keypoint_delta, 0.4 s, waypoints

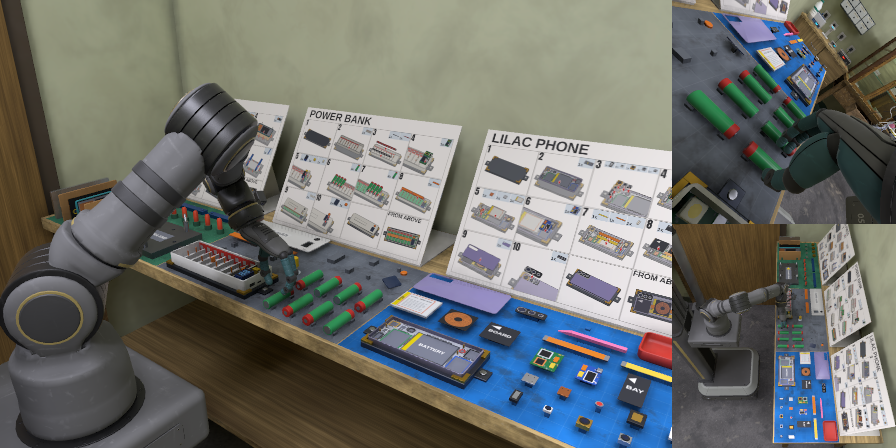R -112 456 867, 0 100 1, 79 0 -61, 32, tips 13 18 104, 18 62 105, 3 63 105. Base. Camera 494, -1 37 93, 100 2 0

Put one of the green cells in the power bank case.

R501503500512500490488499508t500512498i500490499m500493499 B500501500
